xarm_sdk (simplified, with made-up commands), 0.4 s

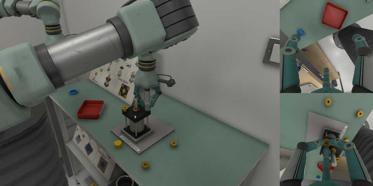R 539 -130 143, 0 0 -100, -96 28 0, 17, tips 0 -16 146, 15 9 146, -15 8 146. L 411 254 223, 0 0 -100, 0 -100 0, 142, tips 0 82 147, 71 -41 147, -71 -41 147. Base. Camera 81 -571 566, 60 63 -50, 71 -70 -3
right.set_servo_cartesian([539.4, -129.8, 143.4, -179.9, 0.1, -106.4])
right.set_gripper_position(105)
right.move_thumb(0.0, -16.3, 146.4)
right.move_index(14.6, 8.9, 146.2)
right.move_middle(-14.7, 8.3, 146.4)
left.set_servo_cartesian([410.7, 254.0, 223.0, -180.0, 0.1, 0.0])
left.set_gripper_position(850)
left.move_thumb(0.0, 82.0, 146.6)
left.move_index(71.1, -41.1, 146.5)
left.move_middle(-71.1, -41.0, 146.5)
base.move(0.0, 0.0, 0.0)

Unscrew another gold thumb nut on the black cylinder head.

right.set_servo_cartesian([538.7, -129.5, 142.6, -180.1, 0.0, -104.7])
right.set_gripper_position(168)
right.move_thumb(0.0, -24.2, 147.3)
right.move_index(20.2, 10.8, 147.1)
right.move_middle(-20.1, 12.2, 147.3)
left.set_servo_cartesian([410.9, 254.0, 222.9, -179.9, 0.1, 0.0])
base.move(0.0, -0.1, 0.0)
